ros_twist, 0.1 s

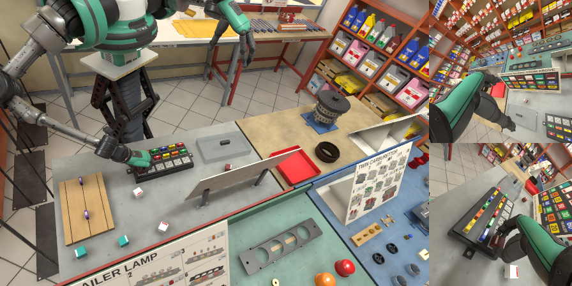R 317 -289 59, 2 0 -100, 55 83 1, 22, tips 15 27 124, 24 64 125, 6 64 125, -10 43 56, -22 42 51. L 488 -84 555, 0 0 -100, -100 0 0, 96, tips 15 12 123, 21 -106 124, 4 -106 125, -13 -107 122, -28 -104 102. Base. Camera 710 -684 871, -20 64 -74, 86 48 19

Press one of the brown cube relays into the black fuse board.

right_twist: {linear: {x: 0.001, y: 0.001, z: -0.016}, angular: {x: 0.00, y: 0.00, z: 0.00}}
right_gripper: {position: 0.007}
right_thumb: {thumb_x: 0.000, thumb_y: 0.000, thumb_z: 0.000}
right_index: {index_x: 0.000, index_y: 0.000, index_z: 0.000}
right_middle: {middle_x: 0.000, middle_y: 0.000, middle_z: 0.000}
right_ring: {ring_x: 0.000, ring_y: 0.000, ring_z: 0.000}
right_little: {little_x: 0.000, little_y: 0.000, little_z: 0.000}
left_twist: {linear: {x: 0.000, y: 0.000, z: 0.000}, angular: {x: 0.00, y: 0.00, z: 0.00}}
left_gripper: {position: 0.096}
left_thumb: {thumb_x: 0.000, thumb_y: 0.000, thumb_z: 0.000}
left_index: {index_x: 0.000, index_y: 0.000, index_z: 0.000}
left_middle: {middle_x: 0.000, middle_y: 0.000, middle_z: 0.000}
left_ring: {ring_x: 0.000, ring_y: 0.000, ring_z: 0.000}
left_little: {little_x: 0.000, little_y: 0.000, little_z: 0.000}
cmd_vel: {linear: {x: 0.000, y: 0.000}, angular: {z: 0.00}}
